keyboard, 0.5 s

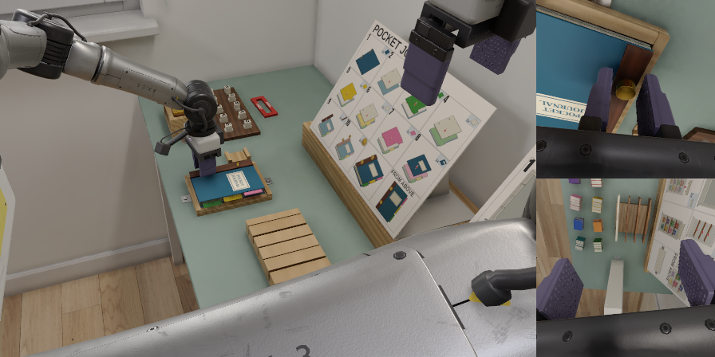R 185 225 454, -6 99 12, 82 -2 57, 94. L -152 715 943, 0 100 0, -47 0 88, 26. Base. Camera 768, 0 62 78, 100 0 0

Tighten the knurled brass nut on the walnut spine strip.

L> q46 x2
